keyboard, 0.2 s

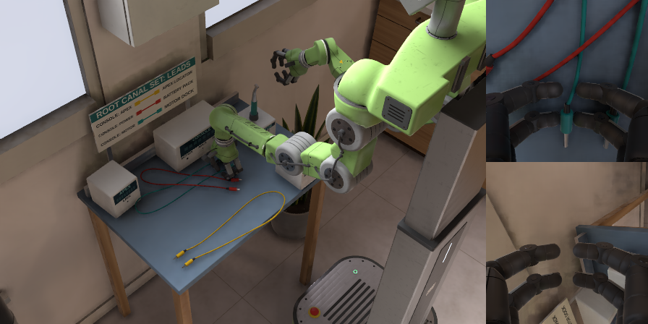R 127 1256 1638, -56 67 49, 30 72 -63, 12, tips 18 -14 131, 18 14 131, -18 14 131, -18 -14 131. L -55 1449 1323, 0 100 1, -64 0 77, 12, tips 18 16 129, 18 -12 128, -18 -15 128, -18 15 128. Base. Camera 1445, 0 73 69, 100 0 0

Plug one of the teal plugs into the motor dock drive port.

L> z12 index 0 -2 1 middle 0 -1 1 ring 0 1 1
